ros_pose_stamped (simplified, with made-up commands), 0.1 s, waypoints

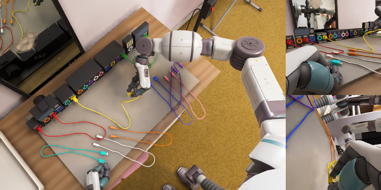R 660 -119 88, 18 69 -71, -96 29 4, 1, tips 18 42 153, 25 73 156, 9 54 82. L 484 238 -6, 14 -56 -82, -94 18 -29, 0, tips 46 -80 125, 29 -55 79, 8 -50 80. Base. Camera 374 84 1095, 22 -22 -95, -70 -71 0
right_pose: {position: {x: 0.6600, y: -0.1187, z: 0.0878}, orientation: {x: -0.543, y: 0.747, z: 0.243, w: 0.296}}
right_gripper: {position: 0.0013}
right_thumb: {thumb_x: 0.0181, thumb_y: 0.0420, thumb_z: 0.1535}
right_index: {index_x: 0.0249, index_y: 0.0733, index_z: 0.1559}
right_middle: {middle_x: 0.0087, middle_y: 0.0541, middle_z: 0.0818}
left_pose: {position: {x: 0.4843, y: 0.2380, z: -0.0063}, orientation: {x: 0.576, y: -0.760, z: 0.278, w: 0.116}}
left_gripper: {position: 0.0000}
left_thumb: {thumb_x: 0.0463, thumb_y: -0.0803, thumb_z: 0.1254}
left_index: {index_x: 0.0285, index_y: -0.0553, index_z: 0.0788}
left_middle: {middle_x: 0.0076, middle_y: -0.0496, middle_z: 0.0797}
base: {forward: 0.0000, left: 0.0000, turn_left: 0.000}

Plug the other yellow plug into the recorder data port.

right_pose: {position: {x: 0.6804, y: -0.1250, z: 0.1441}, orientation: {x: -0.417, y: 0.848, z: 0.159, w: 0.285}}
right_gripper: {position: 0.0000}
right_thumb: {thumb_x: 0.0234, thumb_y: 0.0621, thumb_z: 0.1475}
right_index: {index_x: 0.0276, index_y: 0.0520, index_z: 0.1482}
right_middle: {middle_x: 0.0088, middle_y: 0.0557, middle_z: 0.0787}
left_pose: {position: {x: 0.4850, y: 0.2380, z: -0.0164}, orientation: {x: 0.576, y: -0.758, z: 0.281, w: 0.122}}
left_thumb: {thumb_x: 0.0442, thumb_y: -0.0793, thumb_z: 0.1273}
left_index: {index_x: 0.0285, index_y: -0.0548, index_z: 0.0795}
left_middle: {middle_x: 0.0068, middle_y: -0.0490, middle_z: 0.0808}
base: {forward: -0.0001, left: 0.0001, turn_left: 0.000}
